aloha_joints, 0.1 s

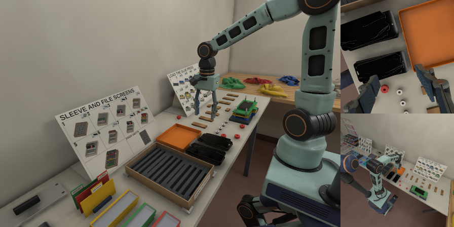R joints 36 5 35 116 -3 60 -90, 409 -20 988, 1 0 -100, 100 0 1, 70. Torso joints 280. Base. Camera 71 675 1360, 55 -71 -44, -80 -60 -5
[0.635, 0.080, 0.606, 2.026, -0.049, 1.046, -1.578, 0.51, 0.280, 0.000, 0.000, 0.000]

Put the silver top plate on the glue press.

[0.635, 0.079, 0.606, 2.026, -0.048, 1.046, -1.579, 0.51, 0.280, 0.008, 0.035, -0.002]
